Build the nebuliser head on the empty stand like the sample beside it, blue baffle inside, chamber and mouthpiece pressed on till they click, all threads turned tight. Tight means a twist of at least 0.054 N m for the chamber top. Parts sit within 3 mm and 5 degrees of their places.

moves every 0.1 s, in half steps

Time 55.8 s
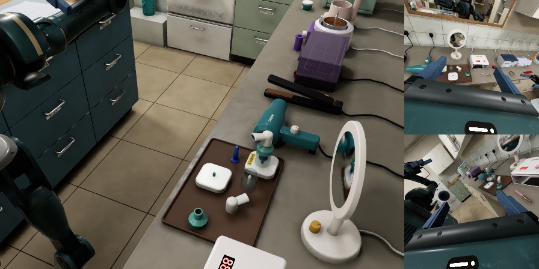C541 R418628335565507575568539438110e339679322 L448576439576529441438503422110e436606523

L500500500500500500460
L506510494504502504460
L514528486510506508462
L528552474516512516500
L540574462524518522500
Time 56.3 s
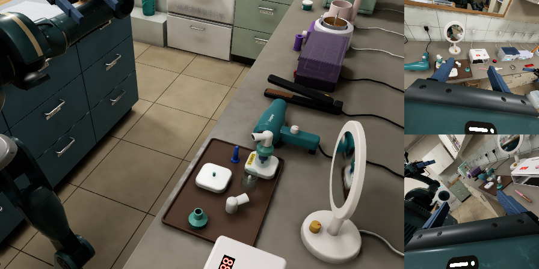C541 R418628335565507575568539438110e339679322 L452584435569539440433504426073e441609520

L547586457528520526500
L548590459528520528500
L550590463526518526500e534552462
L554590467524516522500e510544484
L556586473522512518500e506542488
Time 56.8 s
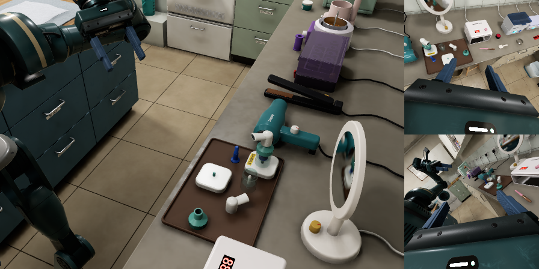C541 R418628335565507575568539438110e339679322 L464605425549565442421503438067e453622509

L560582477518508516500
L566580479512504512500
L572578485508502508500
L574576491504498504500
L578574495502496502500
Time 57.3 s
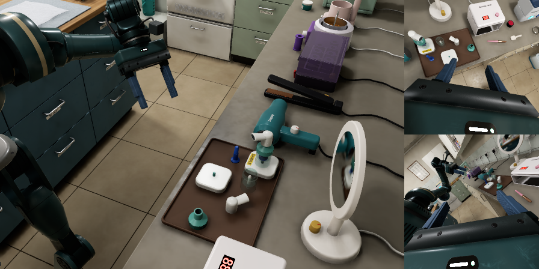C541 R418628335565507575568539438110e339679322 L483628421539576447419501441067e454635505

L582570497498492498500
L584568501494488496500
L586566505492486494500
L586564507492486492500
L588564507492486490500
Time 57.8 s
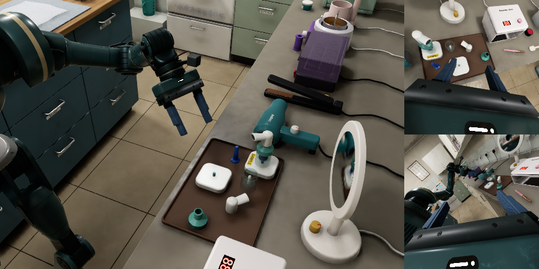C541 R418628335565507575568539438110e339679322 L505646421546572448425500434067e448648504

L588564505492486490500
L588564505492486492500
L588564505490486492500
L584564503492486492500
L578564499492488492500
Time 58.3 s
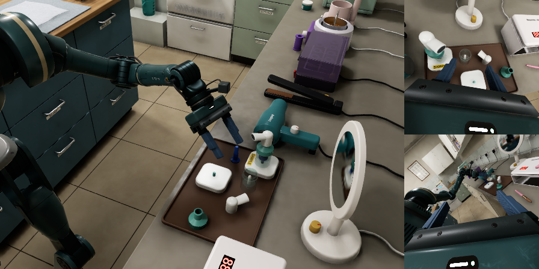C541 R418628335565507575568539438110e339679322 L527664422556566450433500426067e446657499

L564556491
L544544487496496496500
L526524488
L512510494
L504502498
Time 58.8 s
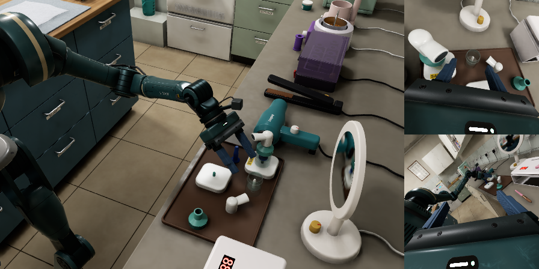C541 R418628335565507575568539438110e339679322 L535673420559563449435500424067e447661493

hold
hold
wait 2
L502500496500488500500e502510484
L506500490502476502500
L508500482502462504500
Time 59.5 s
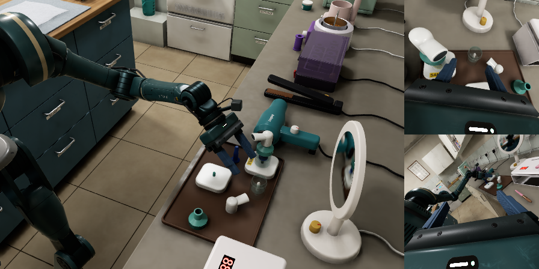C541 R418628335565507575568539438110e339679322 L535673419562564454441500419067e447663490

L510500478500452504500
L508500476500444504500
L506500474502444504500e531496438
L506498474502446502500e554450473
L506500482502448502500e564422489
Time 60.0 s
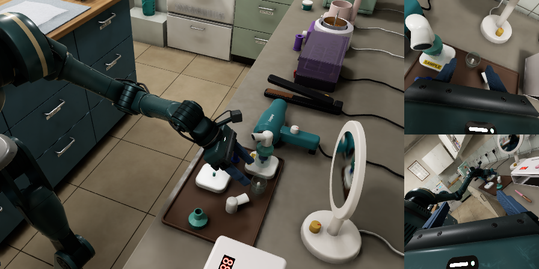C541 R418628335565507575568539438110e339679322 L537673412573567487483499401067e454662476

L506500490500456502500e552430485
L502502490500468502500e534454478
L500502492500482502500e520474484
L500502494e510484494
hold
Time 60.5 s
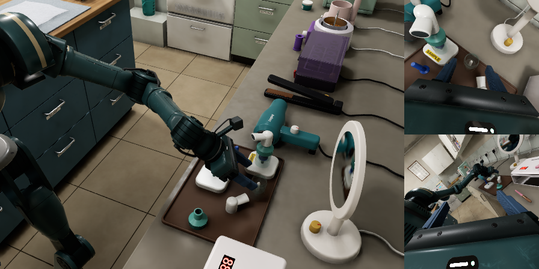C541 R418628335565507575568539438110e339679322 L538673410574567506508499400067e463651472

hold
hold
L508514498500500500497e504494502
L518530500500500500488e506488502
L528544502e508482502
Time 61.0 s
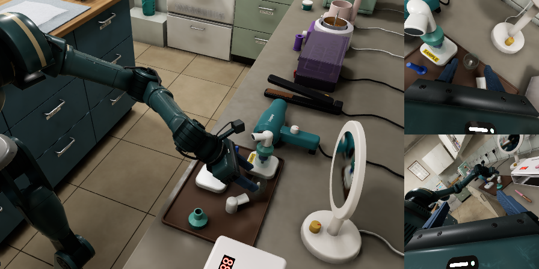C541 R418628335565507575568539438110e339679322 L540676410573568506508499400056e464650473

L532548504e510480498
L530544504e510484496
L524532502e506492492
L512516500
hold
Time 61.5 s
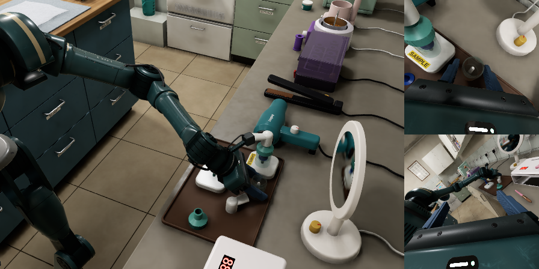C541 R418628335565507575568539438110e339679322 L546685411574568505508499400055e466646471

L500500500
L500500500500500500476
hold
hold
hold
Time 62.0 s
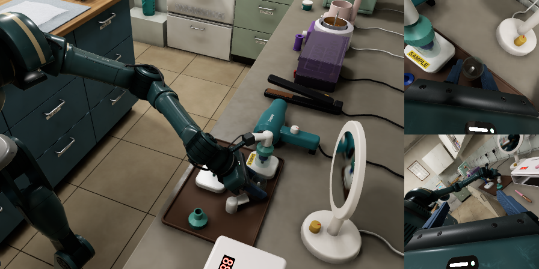C541 R418628335565507575568539438110e339679322 L546685411574568505508499400041e466646471

hold
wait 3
L498482500500502500500
L490464504500506500500
L468454512500516500500
L442456521500526500500
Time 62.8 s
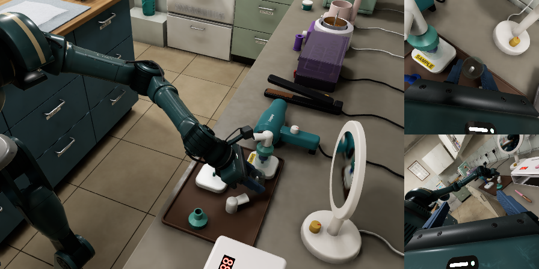C541 R418628335565507575568539438110e339679322 L544680412574568502503499400041e465644476

L424462529500534500500
L416466531500540500500
L416470529500540502500
L420474527500536502500
L440492519500528500500
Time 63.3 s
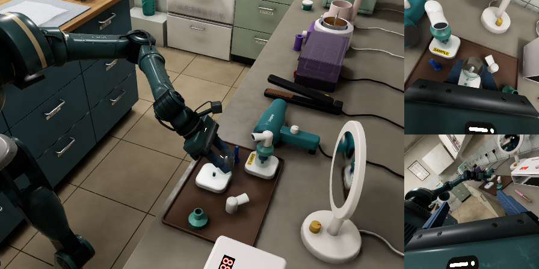C541 R418628335565507575568539438110e339679322 L525671418571567480474499403041e457633501

L462506512500518500500
L484512504
L496508502
hold
hold
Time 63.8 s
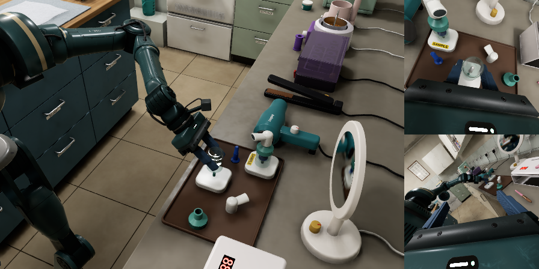C541 R418628335565507575568539438110e339679322 L518672420569567473463500407041e454629506

L500500500
hold
L500502500
L500514500
L500526500
L500532500
L500530500
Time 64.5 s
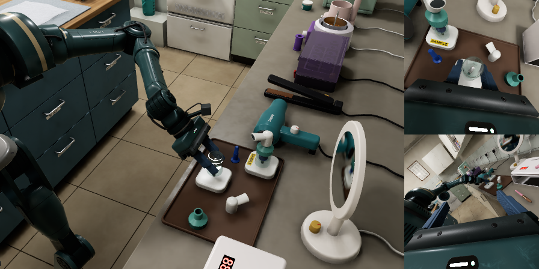C541 R418628335565507575568539438110e339679322 L518677421569567473464500407041e454631505

L500530500
L500528500
L500530502
L500536502
L500540502
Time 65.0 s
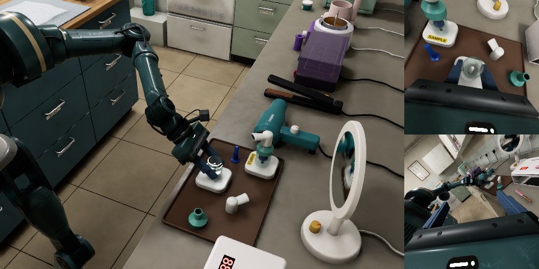C541 R417628335565506575568539438110e339679322 L518680420570566472464500407041e454633505

hold
hold
L500520502502500502500
L500506500500500500500
L500500500
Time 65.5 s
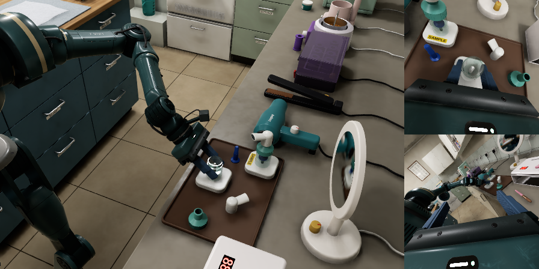C541 R418628335565507575568539438110e339679322 L518680420570566472464500407041e454633505

L500496500
hold
hold
L500496500500500500513
hold
hold
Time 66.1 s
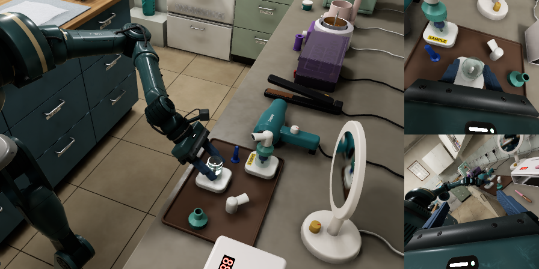C541 R418628335565507575568539438110e339679322 L518680420570566472464500407054e454632505

hold
L498498500
L490488504
L482474510
L478456520500502500500
L480444532498506498500
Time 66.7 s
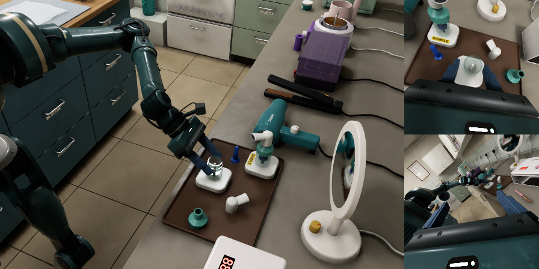C541 R418628335565507575568539438110e339679322 L515675422570566472463500407054e453628508

L497444550498512494500
L515454568496518492483
L527472578494520492500
L529490582494520492500
L535506574496518492500e464450520
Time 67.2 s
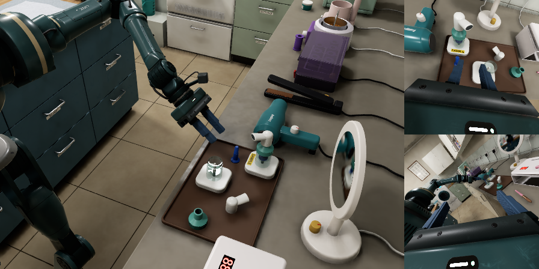C541 R418628335565507575568539438110e339679322 L518665440569560460450499413037e440606520

L537518558496516492500
L534524526496510496500
L524528500
L512520490
L506510494
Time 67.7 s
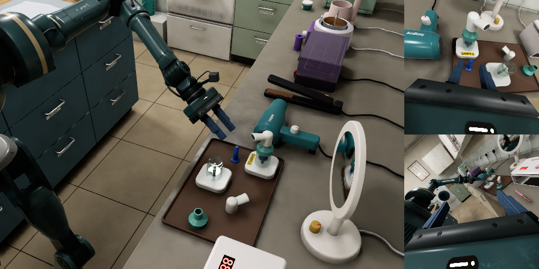C541 R418628335565507575568539438110e339679322 L525670446568557453444499417037e440606520

hold
hold
hold
L508510492
L518522484500500500488
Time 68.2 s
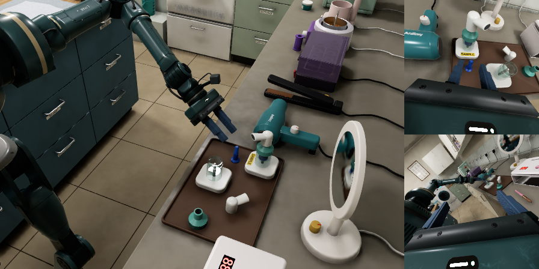C541 R418628335565507575568539438110e339679322 L526672445568557453444499417036e441608519

L526534478502500500500
L530536478
L526534480
L520526486
L512514492500500498500
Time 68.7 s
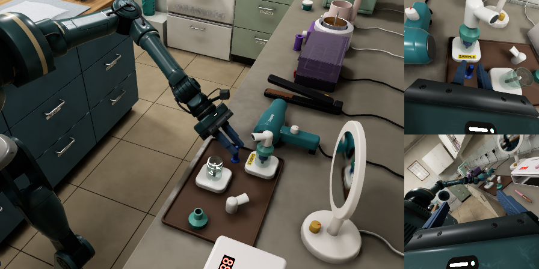C541 R418628335565507575568539438110e339679322 L533680440568557454444500417025e447618515

hold
hold
L500500500500500500483
hold
hold
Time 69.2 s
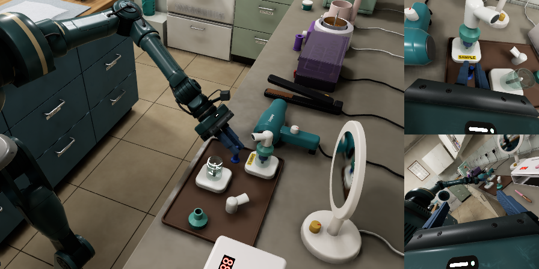C541 R418628335565507575568539438110e339679322 L533680440568556454444500417011e447619515

hold
hold
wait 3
L498476498
L494450494
L482422484
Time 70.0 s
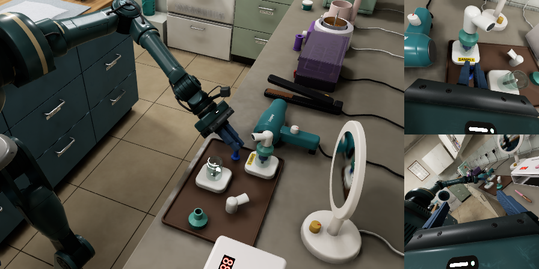C541 R418628335565507575568539438110e339679322 L533675440568556454444500417011e447617516

L470412472
L457414455
L443430441
L431456429
L427482425
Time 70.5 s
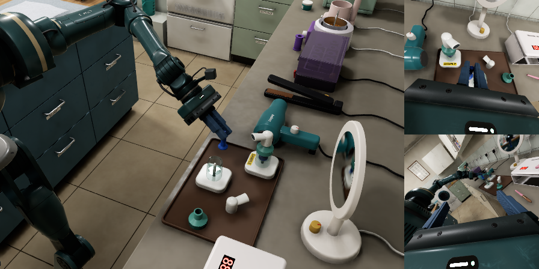C541 R418628335565507575568539438110e339679322 L520656427568557454444501417011e445614517

L441494437
L457500455
L476500476
L490500490
L498500498
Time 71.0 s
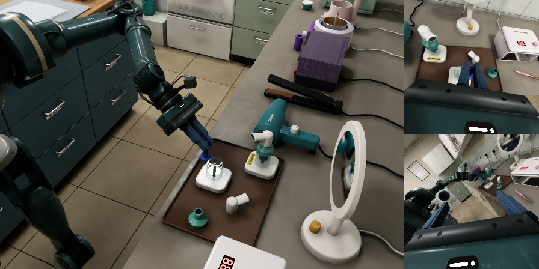C541 R418628335565507575568539438110e339679322 L511656417568556454444500417011e449619514

hold
hold
L518502506
L534504512
L536510514
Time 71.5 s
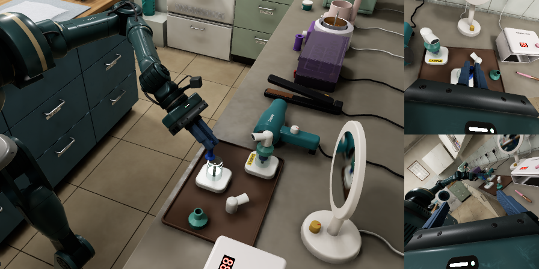C541 R418628335565507575568539438110e339679322 L515656419568556454444500417011e449619513

L526518512
L514524506
L504526502
L500528500
L500530500
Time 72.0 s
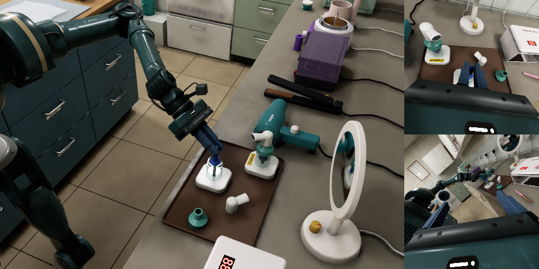C541 R418628335565507575568539438110e339679322 L517662420568556454444500417011e449620513

L500530500
L500530500
L498530500
L498528500
L500516500
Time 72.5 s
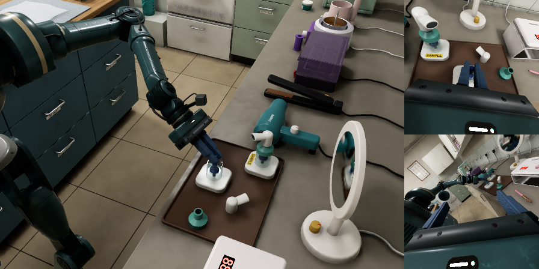C541 R418628335565507575568539438110e339679322 L517670420568556454444500417011e450623512

L500508500
L500504500
hold
L500500500500500500500
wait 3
L500502500500500500513
hold
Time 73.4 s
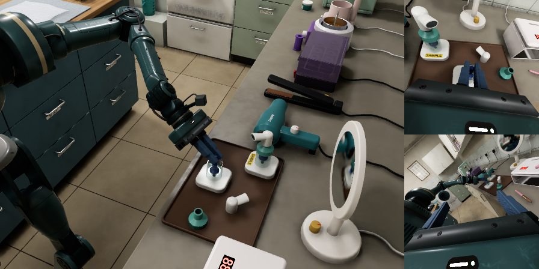C541 R418628335565507575568539438110e339679322 L517670420569556453444500417011e449623512

hold
hold
L498500498
L490488500502500502500
L482474504502498506500
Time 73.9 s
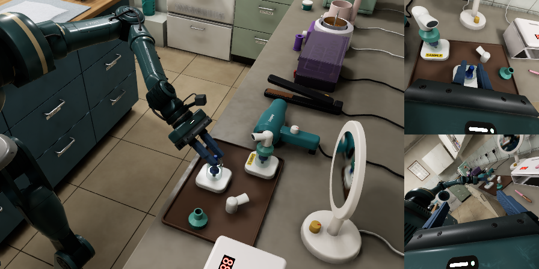C541 R418628335565507575568539438110e339679322 L517669420568556454444500417024e449622513

L480468490504488516500
L482480470508480530500
L485492452512476540500
L485500446511474544500
L485502444511472544500
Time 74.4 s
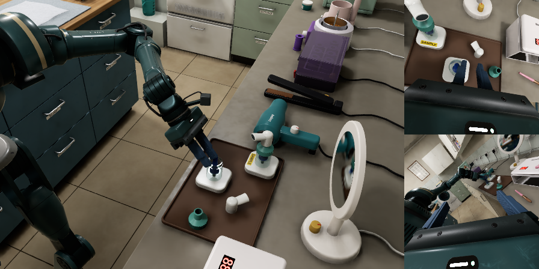C541 R418628335565507575568539438110e339679322 L512665412557576469459493409024e458632500

L485500444513472544523
L485500444513472544500
L485500446513472544500
L483500446513472544500
L483500444514472542500e523484390
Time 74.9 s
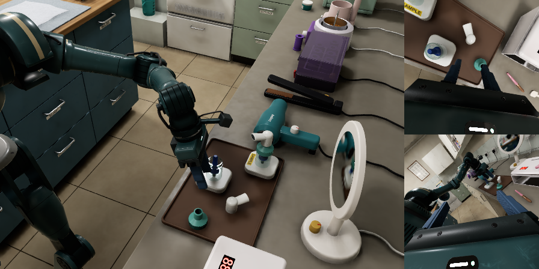C541 R418628335565507575568539438110e339679322 L508665398527596489487492401047e469638470

L483510444514474540500e517472404
L485522450512476538500e511468422
L490534466508482526500e505482448
L496538484504490512500
L500530496
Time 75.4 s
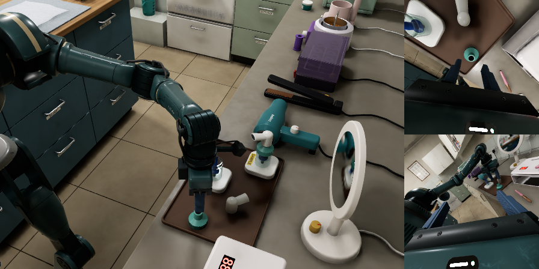C541 R418628335565507575568539438110e339679322 L505671387501600500506500400047e472633452

L500516500
L500506500498500500500
hold
hold
hold
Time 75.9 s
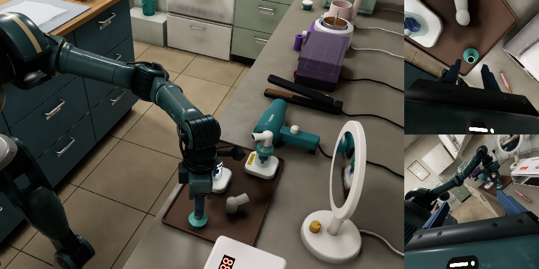C541 R418628335565507575568539438110e339679322 L505673387501600499506499400047e471634453

L500512502500500500497
L500528502500500500488
L498542504
L498546502
L498542502
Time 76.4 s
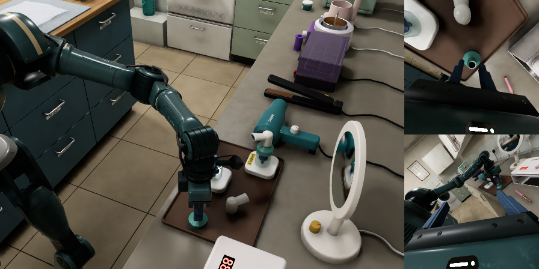C541 R418628335565507575568539438110e339679322 L505682387501600499506499400035e471637454

L500532500
L500518500
hold
hold
L500498500500500500483
hold
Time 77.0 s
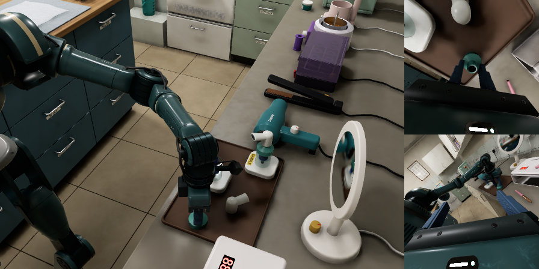C541 R418628335565507575568539438110e339679322 L505685387501600499506499400029e470639454

hold
hold
hold
hold
L500480500500496500500
L502456504500488500500
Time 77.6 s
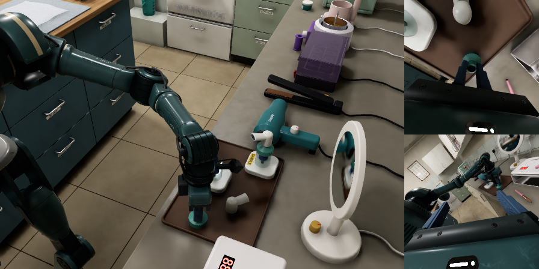C541 R418628335565507575568539438110e339679322 L505682387501600499508499400021e470639454

L506430516500464500500
L510418528500438500500e510464518
L512410534500420500500e514444526
L512414538500414500500e514430532
L513428546500412502500e508436542
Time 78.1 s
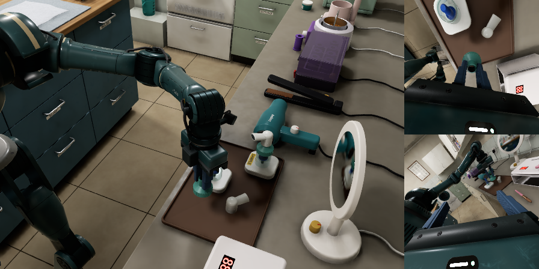C541 R418628335565507575568539438110e339679322 L507661395501600499564498423021e473627459

L517444556500410502500e501452546
L523470572500410502500e497476552
L525488582500410500500e491490564
L527500586500412500500e487498566
L525504582500418500500e485502560
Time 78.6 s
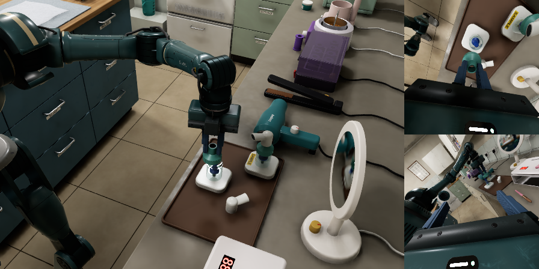C541 R418628335565507575568539438110e339679322 L513655415501600499600499492021e472620474

L517520558500444500500
L510534530500470500500
L504528510
L502514502500496498500
hold
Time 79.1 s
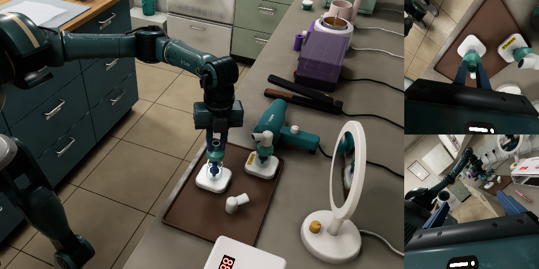C541 R418628335565507575568539438110e339679322 L515661421502600499599498513021e470622480

hold
L500500500
hold
L500502500
L500516502
L500530502
L500534502
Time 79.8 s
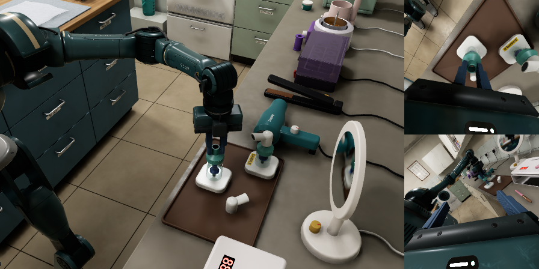C541 R418628335565507575568539438110e339679322 L515664421502600499599498512021e470623481

L500530500500504500500
L500520500500528500500
L500514500502558502500
L500506502502584502500
L498506502502602500500
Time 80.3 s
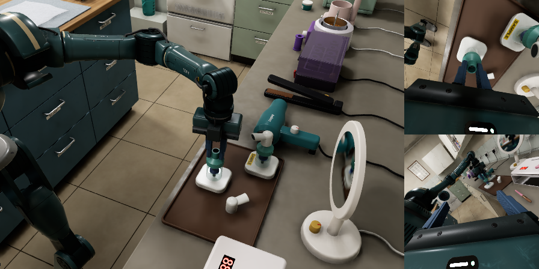C541 R418628335565507575568539438110e339679322 L515667421501600498595498468021e469624481

L498506502502610500500
L500506502502610500500
L500506504502610500500
L500506504502612498500
L502506502502612498500
